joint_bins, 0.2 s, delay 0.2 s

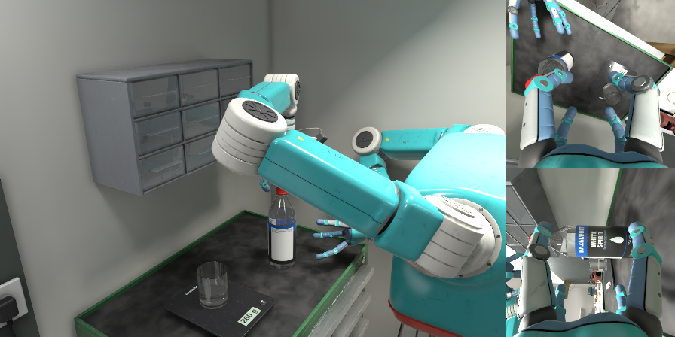R joints 80 29 -123 133 -37 -102 -16, 376 -45 109, 86 50 -1, -35 58 -73, 126, tips 0 -73 123, 73 0 123, 0 73 123, -73 0 124. L joints 110 47 -77 98 -64 93 -126, 406 101 290, 0 0 -100, -94 35 0, 70, tips 0 42 123, 41 0 123, 0 -42 123, -42 0 123. Torso joints 556. Camera -39 855 639, 54 -77 -34, -83 -56 -2

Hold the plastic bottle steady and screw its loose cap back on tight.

134 123 123 128 132 123 135 255 128 128 128 128 128 128 128 128 128 128 128 128 128 128 128 128 128 128 128 142 128 128 128 128 128 128 128 128 128 128 128 128 128
